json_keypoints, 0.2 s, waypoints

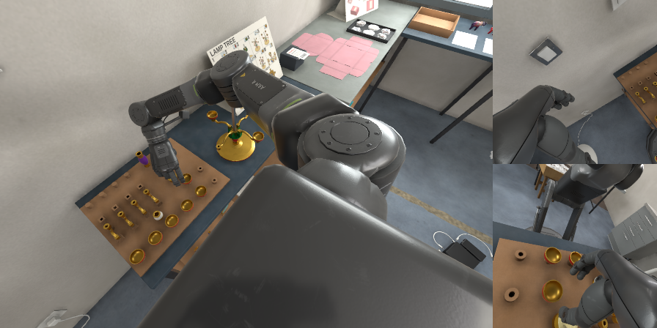R 433 -211 92, 0 0 -100, -84 54 0, 54, tips 15 12 124, 24 81 126, 6 81 125, -10 40 66, -21 39 59. L 445 243 541, -26 0 -97, -97 0 26, 96, tips 15 12 123, 21 -106 124, 4 -106 125, -13 -107 122, -28 -104 102. Base. Head -55 57. Camera 34 -57 699, 31 -45 -84, -82 -58 0
{"right": {"points": [432.7, -211.1, 211.6, 464.1, -230.8, 91.7, 401.7, -191.1, 91.6], "thumb": [15.3, 12.2, 124.5], "index": [24.0, 81.2, 125.8], "middle": [5.9, 81.2, 125.0], "ring": [-10.0, 39.9, 65.8], "little": [-21.1, 39.2, 59.5]}, "left": {"points": [476.3, 242.9, 656.7, 389.0, 242.7, 556.0, 501.0, 242.7, 525.7], "thumb": [15.0, 12.0, 123.1], "index": [21.1, -105.6, 124.2], "middle": [4.0, -106.2, 125.3], "ring": [-12.6, -106.9, 121.5], "little": [-28.1, -104.4, 102.2]}, "base": [0.0, 0.0, 0.000], "head": [-0.958, 0.994]}

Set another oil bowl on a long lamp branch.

{"right": {"points": [429.5, -216.8, 201.1, 461.0, -236.7, 81.1, 398.2, -196.7, 81.1], "thumb": [14.6, 12.2, 124.5], "index": [23.9, 81.4, 125.8], "middle": [5.9, 81.3, 125.0], "ring": [-10.0, 40.0, 66.0], "little": [-20.7, 39.2, 59.4]}, "left": {"points": [476.3, 243.0, 656.7, 389.1, 242.9, 555.9, 501.1, 243.0, 525.7]}, "base": [-0.1, -0.1, -0.001]}
